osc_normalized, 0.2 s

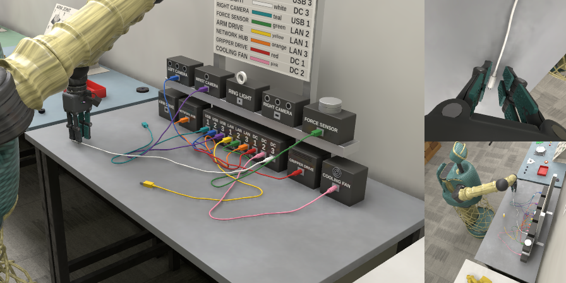R 542 233 39, -1 2 -100, -99 -14 0, 24. Camera -379 -1265 751, 66 64 -39, 70 -71 1

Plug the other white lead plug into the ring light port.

[-0.001, -0.004, -0.073, 0.000, 0.000, 0.000, 0.57]
